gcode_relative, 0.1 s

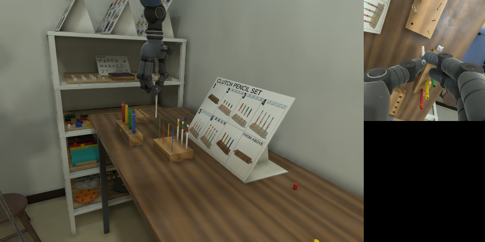R 681 -88 233, 0 -2 -100, -99 -16 0, 2, tips 0 -12 176, 15 8 177, -15 19 178. Base. Camera 178 -846 412, 62 72 -32, 77 -64 5

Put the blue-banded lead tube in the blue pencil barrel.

G91 G1 X-11.3 Y11.1 Z12.8 A0.0 B0.0 C0.2 S0.0
